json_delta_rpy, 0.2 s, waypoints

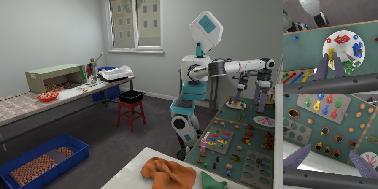R 440 -363 1002, 0 0 -100, 4 100 0, 128. L 402 134 844, -17 4 -98, 27 96 0, 17. Base. Camera 114 -1532 1448, -33 89 -33, 94 34 -4

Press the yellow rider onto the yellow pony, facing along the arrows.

{"right": {"position": {"x": -0.3, "y": 0.1, "z": 0.3}}, "left": {"position": {"x": 0.3, "y": 0.9, "z": 3.0}, "rotation": {"roll": 0.4, "pitch": -0.1, "yaw": 0.1}, "grip": 0.00}}
